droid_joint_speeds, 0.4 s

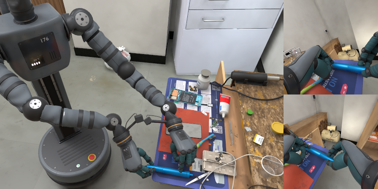R joints 66 -13 -97 44 -161 52 -42, 599 148 21, 37 52 -77, 82 -58 0, 9, tips 14 31 124, 23 55 125, 5 55 125, -10 43 56, -22 42 51. L joints 39 22 -14 49 77 -28 -41, 668 228 32, 47 -32 -82, -85 7 -52, 0, tips 21 -44 80, 17 -51 125, 7 -44 74, -10 -40 67, -22 -39 60. Torso joints 588. Camera 891 -104 820, -56 40 -73, 59 81 0

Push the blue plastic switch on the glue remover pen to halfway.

[0.00, 0.00, 0.00, 0.00, 0.00, 0.00, 0.00, 1.00, 0.000, 0.000, 0.000, 0.000, 0.000, 0.000, 0.000, 0.000, 0.000, 0.000, 0.000, 0.000, 0.000, 0.000, 0.000, 0.02, -0.01, 0.01, -0.03, 0.02, 0.00, -0.03, 1.00, 0.000, 0.000, 0.000, -0.002, 0.006, -0.003, 0.000, 0.000, 0.000, 0.000, 0.000, 0.000, 0.000, 0.000, 0.000, 0.000]
